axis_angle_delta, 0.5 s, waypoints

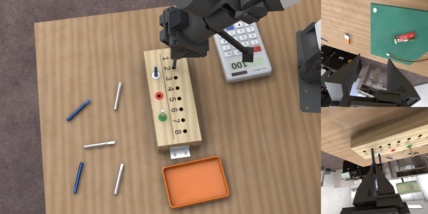R 362 -272 94, 65 5 -75, -7 100 0, 5. L 349 325 116, 41 -19 -89, -6 97 -24, 75. Camera 367 244 1045, 2 -39 -92, -100 -5 0

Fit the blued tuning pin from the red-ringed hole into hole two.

right position: 0.1 0.0 -0.8; rotation: -0.09 1.00 0.00 1.2; gripper: 0.0
